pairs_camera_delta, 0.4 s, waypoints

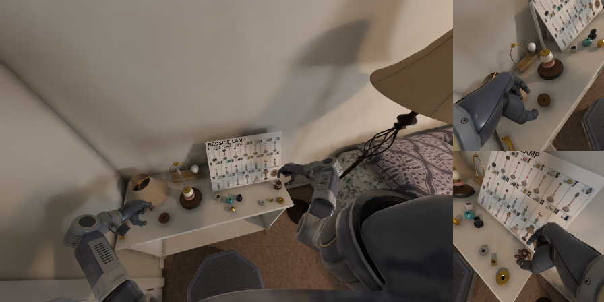R 300 154 805, -31 75 58, -55 -64 53, 23, tips 15 21 125, 15 73 125, 6 43 75, -10 40 66, -21 39 59. L -344 283 660, 20 65 73, -20 76 -62, 26, tips 15 -18 124, 15 -76 126, 6 -44 74, -10 -40 66, -21 -39 60. Base. Camera 831, 0 -64 -77

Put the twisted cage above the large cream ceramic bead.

R: position x=-6 y=+19 z=+34 grip=+1 thumb thumb_x=+0 thumb_y=+0 thumb_z=+0 index index_x=+1 index_y=+0 index_z=+0 middle middle_x=+0 middle_y=+1 middle_z=-1 ring ring_x=+0 ring_y=+0 ring_z=+0 little little_x=+0 little_y=+0 little_z=+0 | L: position x=+0 y=+0 z=+0 rotation rx=+0.0 ry=+0.0 rz=+0.0 grip=-1 thumb thumb_x=+0 thumb_y=+0 thumb_z=+0 index index_x=+0 index_y=+0 index_z=+0 middle middle_x=+0 middle_y=+0 middle_z=-1 ring ring_x=+0 ring_y=+0 ring_z=+0 little little_x=+0 little_y=+0 little_z=+0 | base forward=+0 left=+0 turn_left=+0.0
